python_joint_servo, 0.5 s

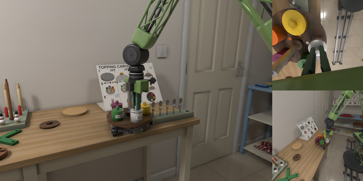R joints -17 30 120 1 31 -63, 685 190 105, -1 0 -100, -98 18 1, 13. Torso joints 611. Base. Camera 168 758 376, 66 -72 -23, -74 -67 0
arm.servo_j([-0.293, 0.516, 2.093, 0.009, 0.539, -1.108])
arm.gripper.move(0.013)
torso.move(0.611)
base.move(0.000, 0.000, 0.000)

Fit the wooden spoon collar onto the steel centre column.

arm.servo_j([-0.294, 0.522, 2.098, 0.005, 0.522, -1.104])
arm.gripper.move(0.028)
